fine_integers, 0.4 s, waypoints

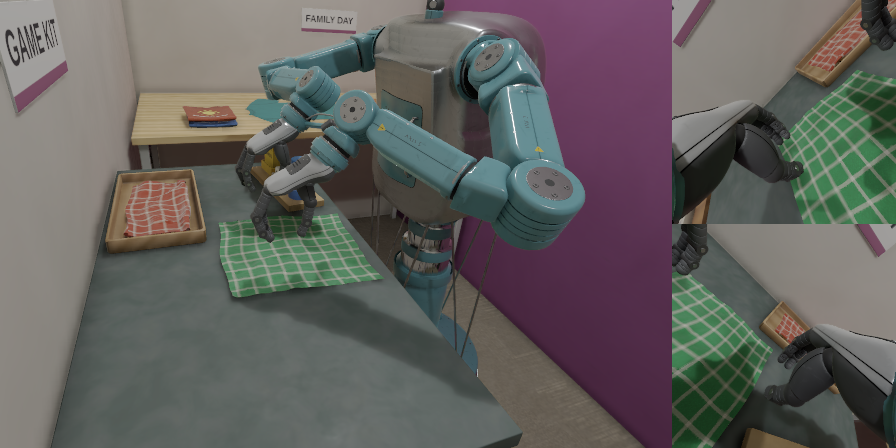R 477 58 84, 4 -2 -100, 100 -3 4, 40, tips 15 19 124, 21 74 125, 4 74 125. L 484 260 84, 4 2 -100, -100 3 -4, 40, tips 15 -19 124, 21 -74 125, 4 -74 125. Base. Camera 637 860 425, -33 -82 -46, -94 34 7
47735,5770,8379,22244,21651,195,4041,1517,1897,12424,2087,7440,12513,434,7437,12518,48397,25996,8361,-21550,22218,-204,4042,1529,-1892,12421,2100,-7422,12513,422,-7446,12504,0,0,0

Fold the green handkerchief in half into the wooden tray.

44570,9092,5153,22493,21620,-226,4001,1544,1876,12428,2085,7505,12504,431,7442,12514,45408,29353,5194,-21588,22553,204,4045,1548,-1898,12423,2097,-7428,12511,426,-7459,12506,0,19,0
